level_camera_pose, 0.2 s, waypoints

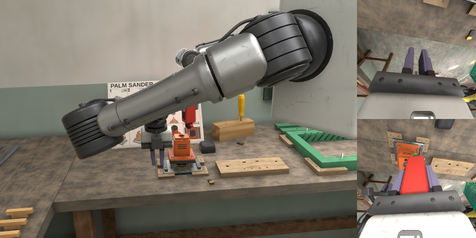R 29 333 1119, 0 100 1, 91 0 41, 42. L -78 445 908, 0 100 0, 100 0 10, 15. Base. Camera 564, -1 32 95, 100 2 0
R507583530500600501591500541042 L481611477500600500600500510015 B500500500

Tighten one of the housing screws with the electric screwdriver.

R508585529500600501591500541032
